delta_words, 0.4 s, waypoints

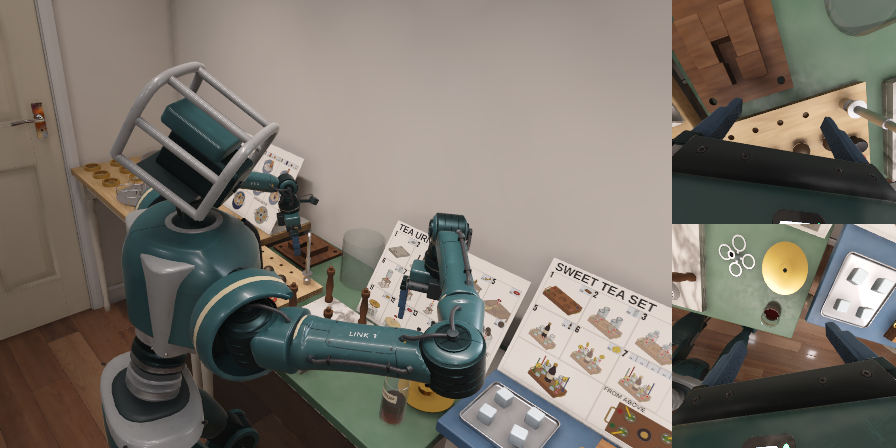R 242 621 819, 0 100 1, 96 0 -29, 110. L -78 806 1428, 16 99 2, 21 -1 -98, 110. Base. Camera 907, 3 45 89, 100 -7 0

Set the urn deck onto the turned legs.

R right 0 L right 32 down 9 away 94 tipaway 2 ccw 22 tipright 4
